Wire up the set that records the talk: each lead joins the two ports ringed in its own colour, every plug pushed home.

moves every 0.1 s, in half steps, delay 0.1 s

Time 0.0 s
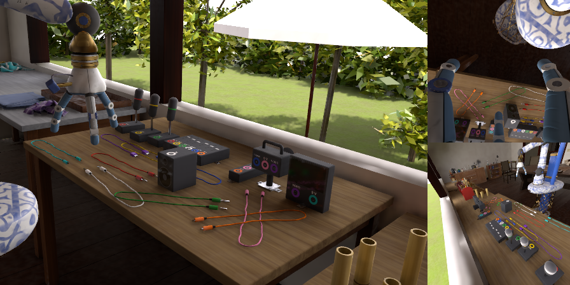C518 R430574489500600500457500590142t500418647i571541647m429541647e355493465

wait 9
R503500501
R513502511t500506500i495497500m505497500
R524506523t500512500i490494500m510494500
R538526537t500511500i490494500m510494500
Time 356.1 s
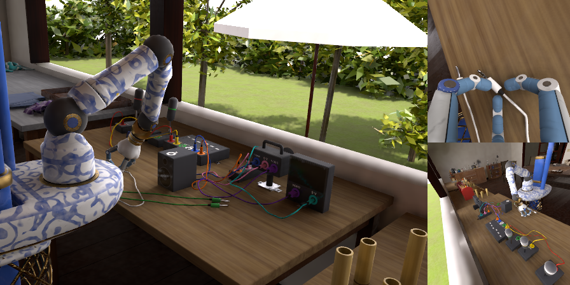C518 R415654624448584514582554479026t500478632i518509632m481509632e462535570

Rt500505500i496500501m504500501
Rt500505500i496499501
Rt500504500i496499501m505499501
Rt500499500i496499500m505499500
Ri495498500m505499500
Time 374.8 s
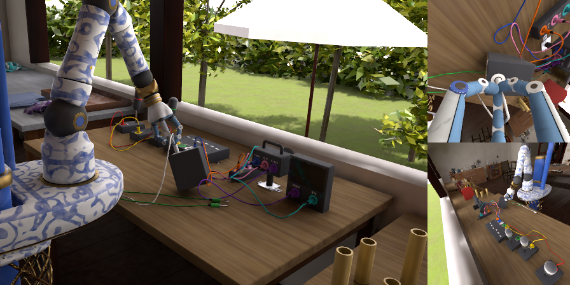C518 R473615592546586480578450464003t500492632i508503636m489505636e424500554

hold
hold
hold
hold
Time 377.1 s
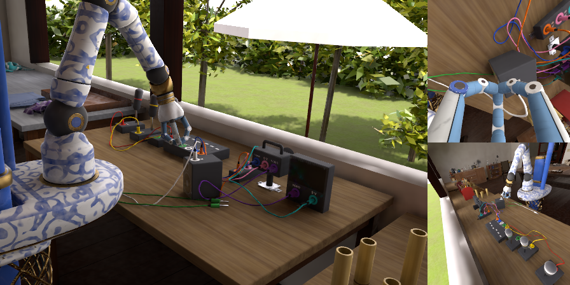C518 R480614586530595494586471458000t500491632i506502634m494502633e427497543

R522502481512500514500t500501500
R522502481512500514500i496498497
R522502481512500514500
R519504485508500511500
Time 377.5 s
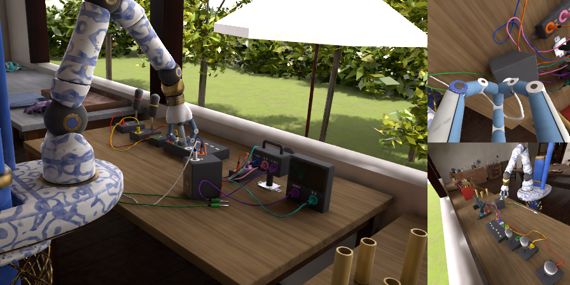C518 R485614582519598503588484455000t500491631i506502634m493503633e431497539

R512504489506500508500
R505502493
R501500497501500502500
hold
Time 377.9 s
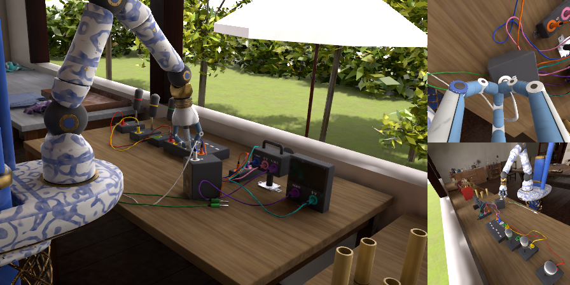C518 R487615580514599507589490455000t500491632i506502634m493503633e433498538

hold
hold
R500484500t500499500i498499497m502499498
R503468501i501500498m499500498
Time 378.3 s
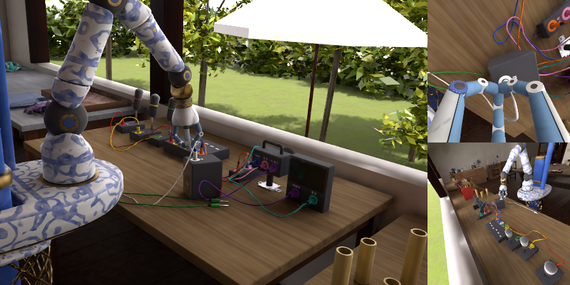C518 R487614581514599507589491455000t500491631i506502634m493503633e432498537

R507462501499502503500t500494501i508505499m492504499
R514466501496506505500t500489502i513508500m487507500
R525474505492512506500t500490501i511507500m489507501
R535482506490516510500
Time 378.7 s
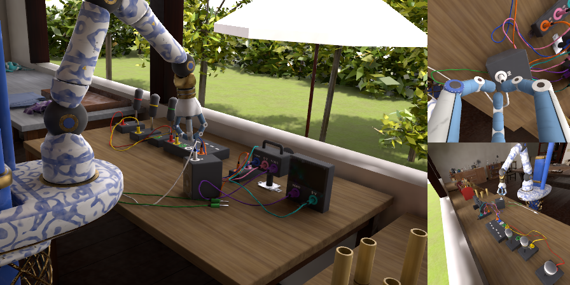C518 R490606581511599503587492451022t500481633i517508633m483508632e432497537

R537488505490516510500i502502500m498502500
R532492505491514509500
R523492506492512506500
R515494503494508506500m501500500
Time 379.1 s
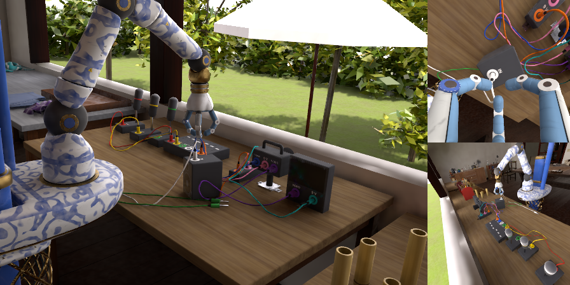C518 R497604582503600495581494442027t500479633i519510632m481510632e440501541

R507498501i499500500
hold
hold
hold
hold
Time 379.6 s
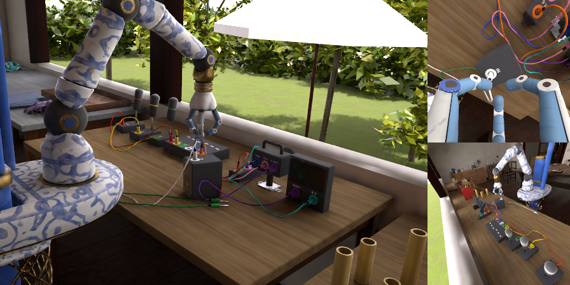C518 R498604582502600494580495441026t500479633i518510632m482510632e441502542

Rt500493506i506504506m494504506
Rt500475515i523513515m478513515
Rt500456515i538522515m462522515
Rt500452508i545526508m456526508
Rt500463499i533519500m467519500
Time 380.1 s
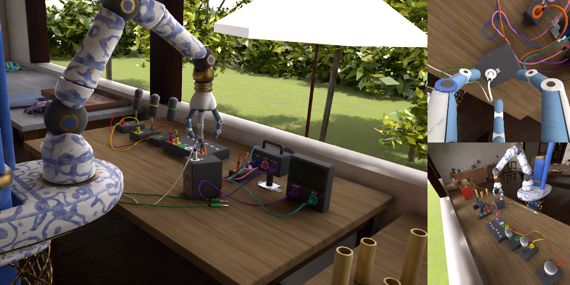C518 R498604582502600494580495441107t500437650i553531650m447531649e441502542

hold
hold
hold
hold
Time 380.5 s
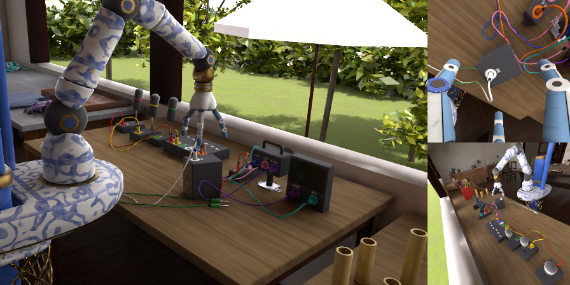C518 R498604582502600494580495441142t500418646i570541647m430541647e441502542

hold
R502514499t500506501i498499500m502499500
R504532498i496498500m504498500
R503546496t500506500i496498500m504498500
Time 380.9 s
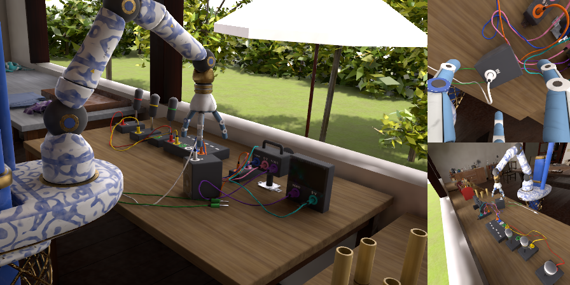C518 R498607582502600494580495441141t500422647i568540647m432539647e442503543

R503554496502502499500t500503500i497498500m503498500
R503556496t500503500i497498500m503498500
R503554496t500500501i498498501m502499501e526516506
R501546497t500508502i488493503m512493503e523514506
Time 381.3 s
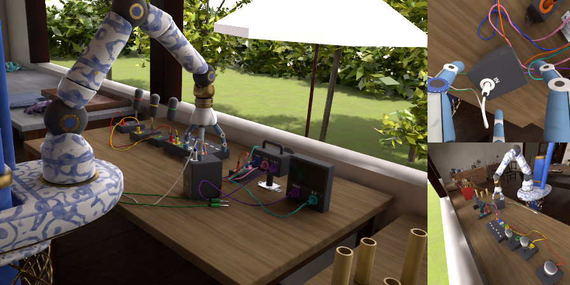C518 R499620581502600494580495440132t500426647i564537647m436537647e448506545

R501534497t500502499i497498499m503498499e517512507
R500526500t500502499
R500522500i503502499m496502499
R500514500t500510501i488493501m511493501
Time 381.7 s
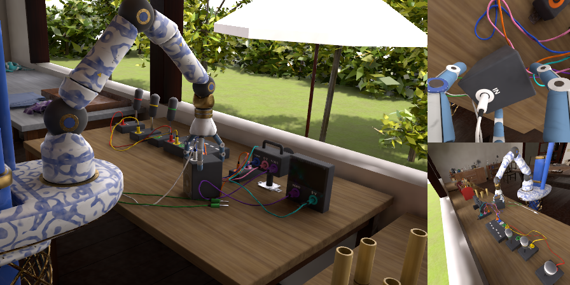C518 R499626581502600495580495440124t500429647i560535647m440535647e451509547

Rt500501500i500500499m500500499
Ri502501499m498501499
Rt500499499i502501499m498502499
Rt500507499i494497499m506497499
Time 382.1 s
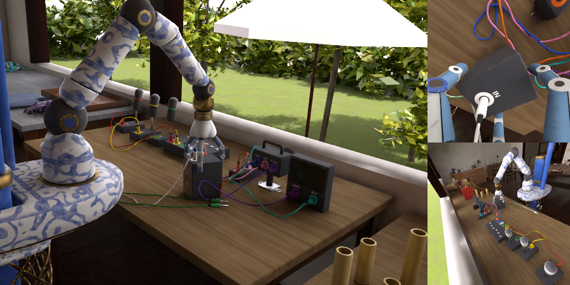C518 R499627581502600495580495440120t500431647i558534647m441534647e451509547

Rt500512500i490495500m510495500
Rt500512500i490494500m510494500
Ri499500500m511494500
Rt500497500i494497500m505497500
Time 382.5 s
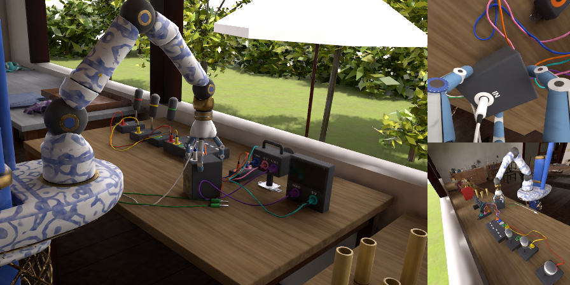C518 R499627581502600495580495440103t500442647i553530646m449530646e451509547

Rt500506501i482490500m517490500
Rt500517500i470483497m527484497
Rt500521498i468482495m530482495
Rt500520498
hold
Rt500519499i470483495
hold
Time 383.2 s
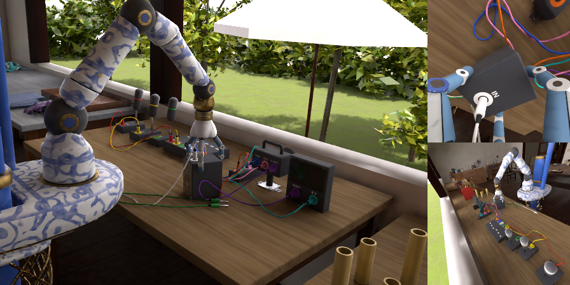C518 R499627581503600495580495440100t500442647i550528647m450529647e451509547

hold
R497486499
R496474500500498500500
R488468507500494500500
R476470515501490502500t500521499i475488496m527481495
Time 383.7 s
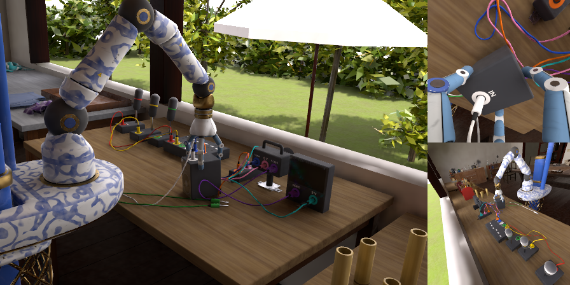C518 R498624582503600495581495442094t500442647i544524647m452530647e449508546

R465470523503486501500i479491496m527479495
R454478529503482501500
R446488531504478503500
R447492533504476503500m526478494
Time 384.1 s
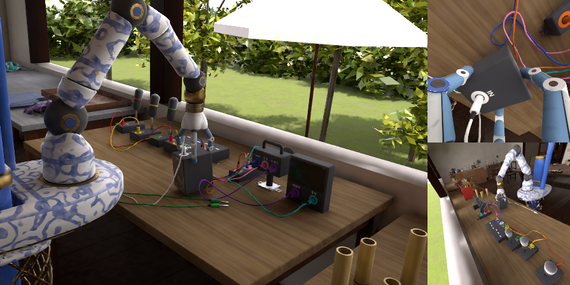C518 R489621588502600497588497453094t500442647i544524647m452529647e444505546

R449492532502478504500
R450492529502480504500i480490496m526477494
R457494525502484504500
R466498518502486504500
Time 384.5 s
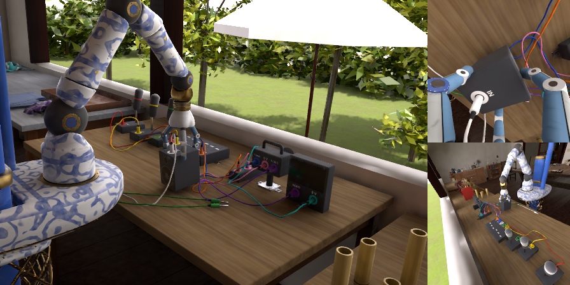C518 R478622594501600499594499467094t500441647i543524647m451528647e441504547

R481506510501490502500m526476494
R493512504
R498506501501500502500
Ri481490496m525475494
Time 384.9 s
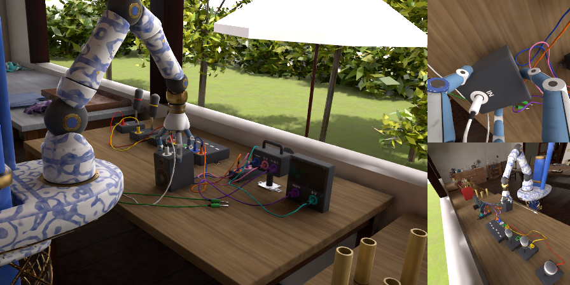C518 R476625596500600500596500471094t500441647i543524647m451528647e442505549

hold
R498496496
hold
Rt499520499i482491497m525475494
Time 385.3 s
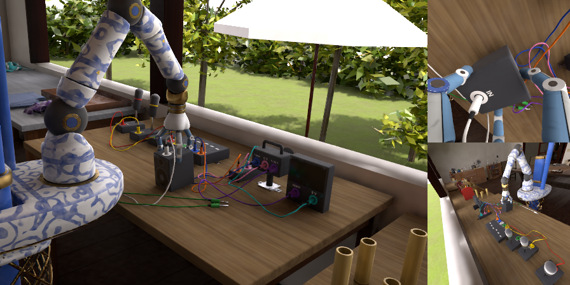C518 R475625596500600500596500471094t500441647i543524647m451527647e442505549

hold
hold
R503498496499500503500t499522499i484492497m525474494
R506500499497500506500
R508500498495500507500
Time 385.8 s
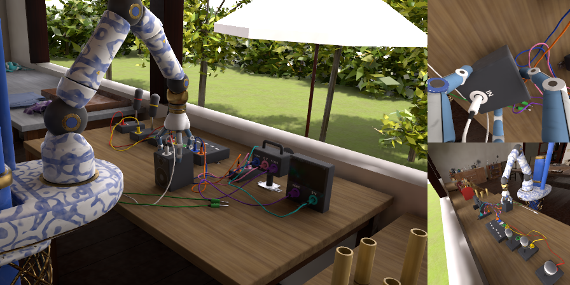C518 R476625597498600499596502471094t500440647i543523647m451527647e443506549

R506500499497500506500
R506500499497500506500t499521499i485492498
R506500499496500505500
Rt499521499i486493498m525473494
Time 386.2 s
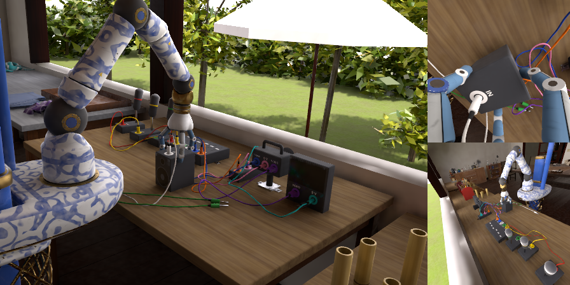C518 R477625597494600497596505471094t500439647i543522647m450526647e446508551

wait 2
R500506496t499518500i489495499m521482497
Rt499510503i499501502m513486501
Rt499496503i511509503m498499503
R502506495t500486501i524517500m484512501
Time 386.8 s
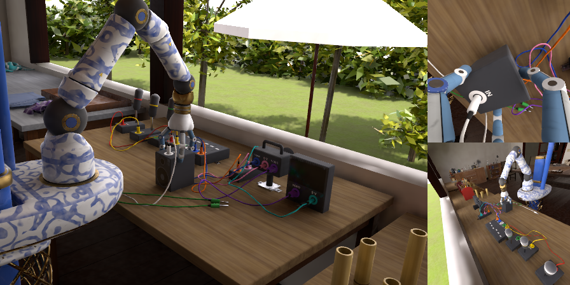C518 R477626598494600497596505471097t500437648i544523648m450525648e446508551

Rt500485499m479516498
Ri516510497
Rt500493499i509505498
Rt500496499
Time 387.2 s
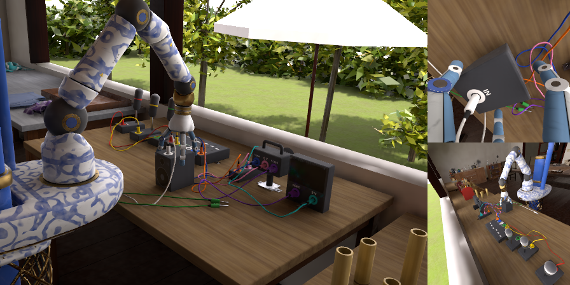C518 R478626597494600496596505471142t500421648i568539648m431539647e447508551

Rt500496499i502501499
Rm499501500
R500490500t500500499
R500476500t500502500
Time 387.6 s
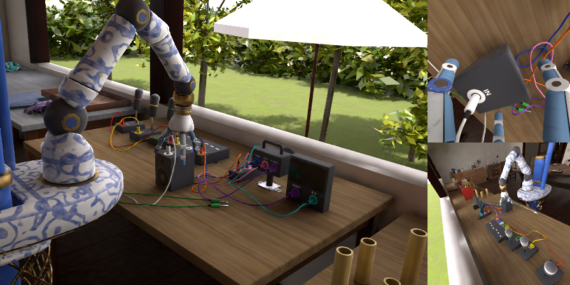C518 R477626597494600496596505471142t500416646i571541647m429541646e447508551

R500460500t500507500i496497500m506497500
R500442500t500511500i491495500m511494500
R500430500t500512500i490494500m510494500e477478474
R500420500t500503501i497499501m502499501
